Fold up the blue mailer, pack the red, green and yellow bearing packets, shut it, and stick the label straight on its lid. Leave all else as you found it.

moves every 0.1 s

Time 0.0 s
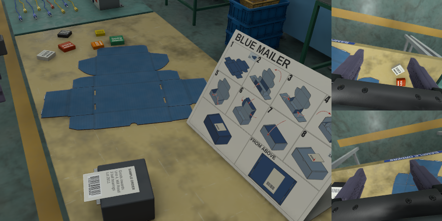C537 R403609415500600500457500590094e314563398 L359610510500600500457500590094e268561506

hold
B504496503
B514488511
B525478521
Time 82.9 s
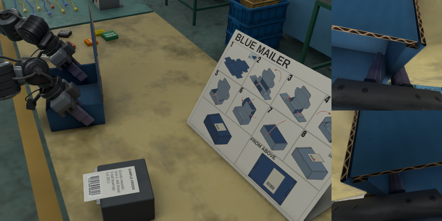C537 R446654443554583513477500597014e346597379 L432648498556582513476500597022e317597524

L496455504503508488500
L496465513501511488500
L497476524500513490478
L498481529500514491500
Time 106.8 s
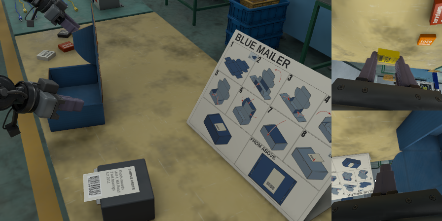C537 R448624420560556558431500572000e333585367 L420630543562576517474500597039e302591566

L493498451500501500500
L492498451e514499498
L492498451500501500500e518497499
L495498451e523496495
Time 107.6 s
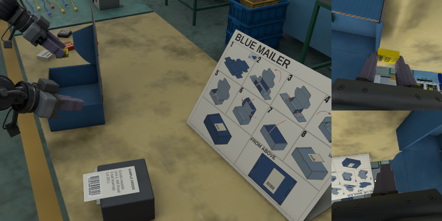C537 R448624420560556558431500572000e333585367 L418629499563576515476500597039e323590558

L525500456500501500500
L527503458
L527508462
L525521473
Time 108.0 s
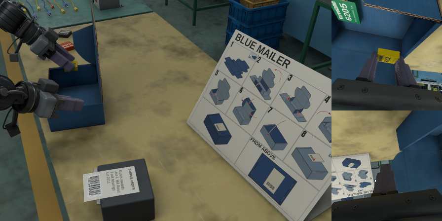C537 R448624420560556558431500572000e333585367 L430631480563576515477500597039e337588541

L522535486
L519544497
L515545503499501500500
L508537503
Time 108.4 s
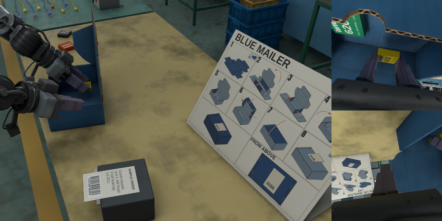C537 R448624420560556558431500572000e333585367 L439648477563576515477500597039e342588532

L502527502500500500515
L499514501
L499504501
hold
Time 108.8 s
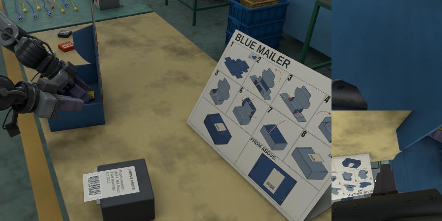C537 R448624420560556558431500572000e333585367 L439655477563576515477500597039e342588529

hold
hold
hold
hold
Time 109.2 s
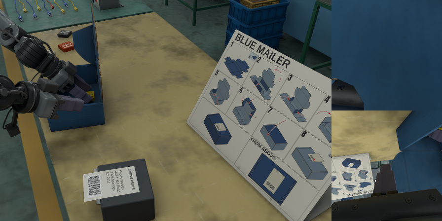C537 R448624420560556558431500572000e333585367 L439655477563576515477500597054e342588529

L496480499e500497511
L490459498
L485453498499497502500
L479457499498495504500
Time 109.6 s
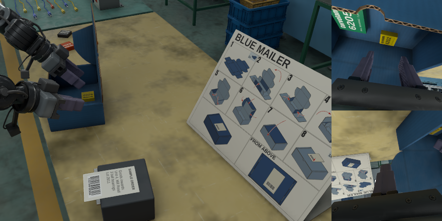C537 R448624420560556558431500572000e333585367 L434639476561578515475501597054e340588534

L474465510498494504500
L472475525498493504525
L474487537498493504500
L476495543498493505500
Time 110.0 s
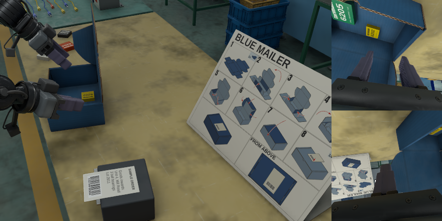C537 R448624420560556558431500572000e333585367 L422630488554582518465502594064e331593541

L476499545499493505500
L477500545499493504500
L480502545498493504500
L483505546498494504500
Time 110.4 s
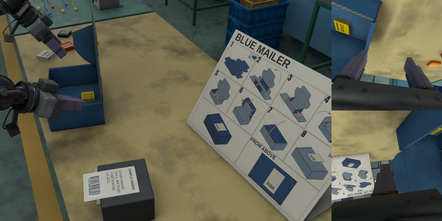C537 R448624420560556558431500572000e333585367 L413630509547586521456502590079e315598547

L485508546498494504500
L487510547498493504500
L488510546499493504500
L488510546499494504500
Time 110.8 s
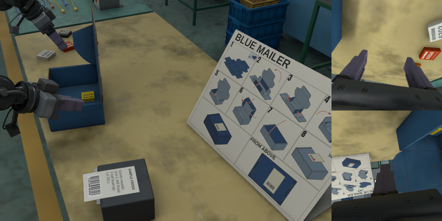C537 R448624420560556558431500572000e333585367 L407634529539589522447502585079e302602545

L488510546498494504500
L487510546498493504500
L487510546499493504500
L488510547499493504500
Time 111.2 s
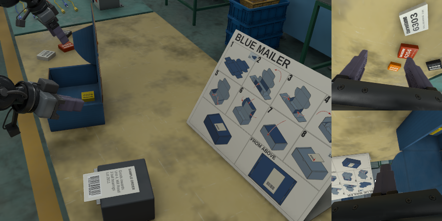C537 R448624420560556558431500572000e333585367 L401639550531592523439501579079e296604539

L488510547498494504500
L489509543498494503500
L493506526499496502500
hold
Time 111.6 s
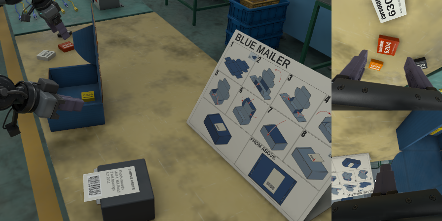C537 R448624420560556558431500572000e333585367 L398642565526594522434500575079e296605534

hold
hold
L503517503
L505532506501501500500
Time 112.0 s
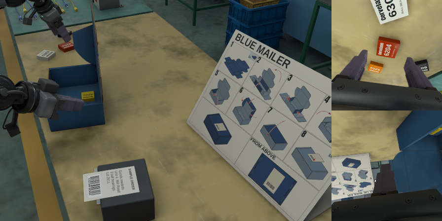C537 R448624420560556558431500572000e333585367 L399648566525594523434500575079e296605536

L505528505e501498510
L504518503e502498507
L503513503e503499504
L503512503e502499503
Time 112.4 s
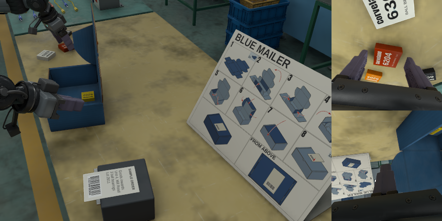C537 R448624420560556558431500572000e333585367 L400656568526594523434499575079e297604539

L502508501e502499501
hold
hold
L499500500500500500468
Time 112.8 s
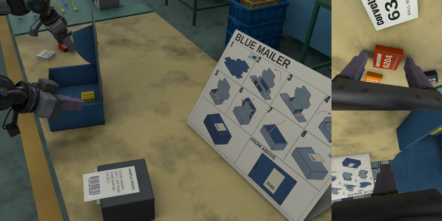C537 R448624420560556558431500572000e333585367 L401657568526594523434500575079e298604539

hold
hold
hold
hold
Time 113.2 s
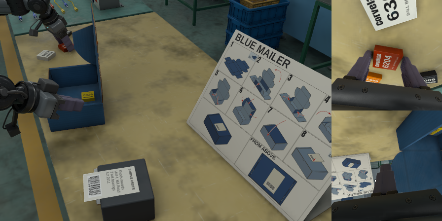C537 R448624420560556558431500572000e333585367 L400657568526594523434500575057e297604539

hold
hold
L500500500499500500492
L500496500
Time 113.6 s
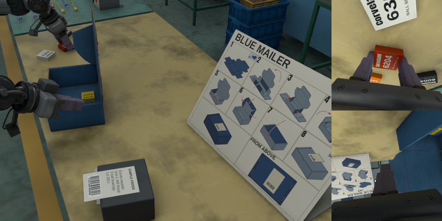C537 R448624420560556558431500572000e333585367 L400657568526594522434500575052e297604539

L500478500500500500500
L501462500
L501471500
hold
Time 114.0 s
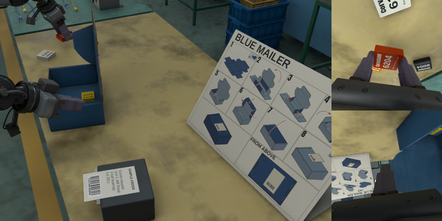C537 R448624420560556558431500572000e333585367 L401646568526594522434500575051e299604537

hold
hold
L503483486500504500500
L507467471500507500500
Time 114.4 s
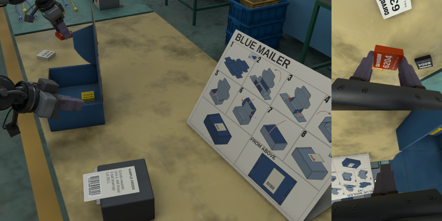C537 R448624420560556558431500572000e333585367 L401641564527594521437500578051e299604535

L509469461500508500500
L510478457500508500500
L510486453500508500500
L510493451500508500500
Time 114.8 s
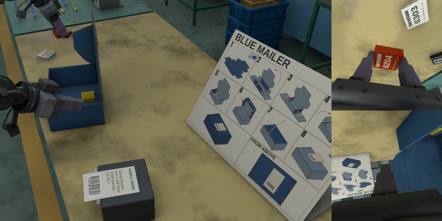C537 R448624420560556558431500572000e333585367 L405632544529594518447500585051e302604532

L511495450500508500500
L511495451499507500500
L511496451499507500500
L511496450500508500500
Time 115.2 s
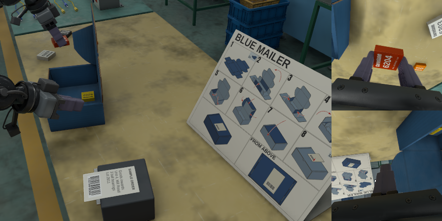C537 R448624420560556558431500572000e333585367 L410630521531594515458500591051e307604531

L511496451500508500500
L512496451499508500500
L514497451499508500500
L516499451500508500500
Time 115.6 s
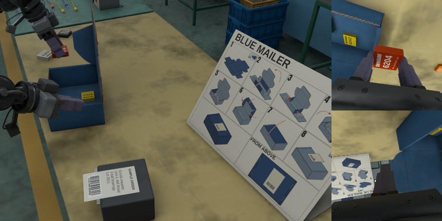C537 R448624420560556558431500572000e333585367 L416629499532594511469500595051e316602527

L518501453500508500500
L517506455499507500500
L513522466499504500500
L508537478500502499500
